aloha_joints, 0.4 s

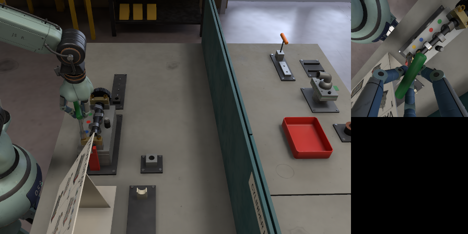R joints -6 -15 126 4 67 -10, 261 46 251, -9 7 -99, 97 24 -7, 4, tips 0 -12 146, 9 6 146, -6 4 146. Torso joints 285. Base. Camera 497 -758 977, 6 73 -68, 100 -6 3
[-0.105, -0.268, 2.198, 0.069, 1.170, -0.167, 0.03, 0.000, -0.012, 0.146, 0.009, 0.006, 0.146, -0.006, 0.004, 0.146, 0.285, 0.000, 0.000, 0.000]

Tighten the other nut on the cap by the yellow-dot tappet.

[-0.084, -0.265, 2.213, 0.085, 1.148, -0.134, 0.00, 0.001, 0.001, 0.139, -0.001, -0.007, 0.138, -0.002, 0.001, 0.144, 0.285, 0.000, 0.000, 0.000]
